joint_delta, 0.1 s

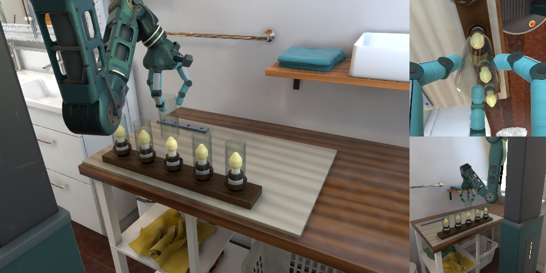R joints -21 -3 139 -37 -110 -140, 341 33 246, 0 0 -100, -76 65 0, 46, tips 0 -31 152, 27 16 152, -27 16 152. Torso joints 840. Base. Camera -256 -492 528, 74 51 -44, 55 -84 -4

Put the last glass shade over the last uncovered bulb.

R500488487505521516485t500513495i482490493m518490493 B500500500
